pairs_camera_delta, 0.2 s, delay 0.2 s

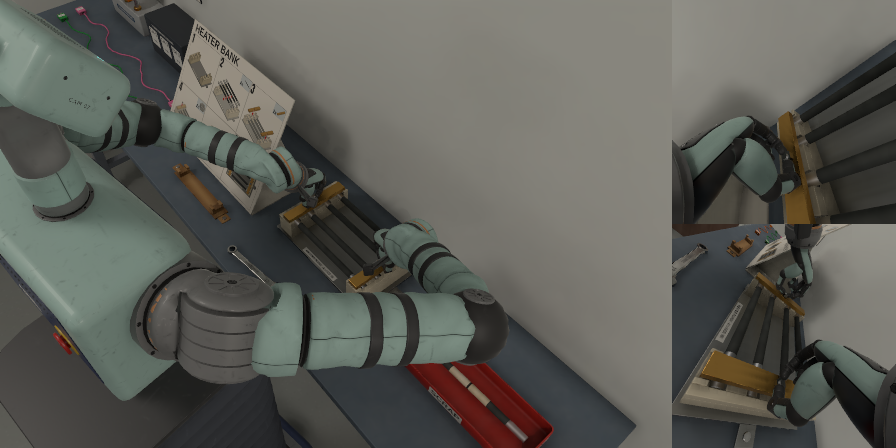R 97 79 1168, 1 65 76, -24 -74 63, 3, tips 15 27 90, 16 48 92, 6 37 56. L -50 -54 1284, 1 63 77, -52 67 -54, 3, tips 15 -28 89, 15 -50 91, 6 -37 55. Base. Camera 1011, -1 -64 -77

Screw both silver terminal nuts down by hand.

R: position x=+2 y=+3 z=-2 rotation rx=+1.0 ry=+24.6 rz=+29.2 grip=-3 thumb thumb_x=+1 thumb_y=+9 thumb_z=-3 index index_x=+1 index_y=-9 index_z=-5 middle middle_x=+0 middle_y=+0 middle_z=-2 | L: position x=+2 y=-1 z=+1 rotation rx=-0.3 ry=+22.4 rz=+26.7 grip=-3 thumb thumb_x=+1 thumb_y=-8 thumb_z=-2 index index_x=+2 index_y=+10 index_z=-4 middle middle_x=+0 middle_y=+0 middle_z=-2 | base forward=+0 left=+0 turn_left=+0.0
